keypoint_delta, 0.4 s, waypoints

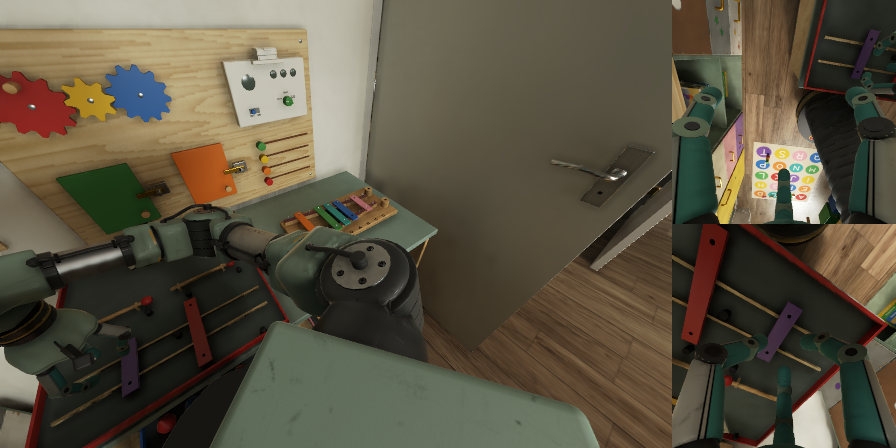R -443 481 147, 1 100 0, -80 1 -59, 43, tips 0 -30 147, 26 15 147, -25 15 147. L -562 304 -50, 0 100 0, 27 0 96, 142, tips 0 82 147, 71 -41 147, -71 -41 147. Base. Head -75 41. Camera 578, 0 66 75, 100 -1 0

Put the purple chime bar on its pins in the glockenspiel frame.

R500575497501501502494500497t500500500i501500500m499500500 L501500501499499499499499499 B500500500 E501500
